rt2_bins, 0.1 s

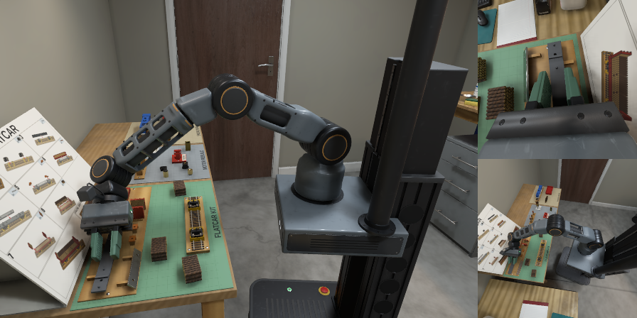R 566 338 31, -19 80 -56, 97 23 0, 25. Base. Camera 274 815 477, 3 -91 -42, -100 -4 1

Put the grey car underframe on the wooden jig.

0 125 125 134 128 128 128 215 128 128 128
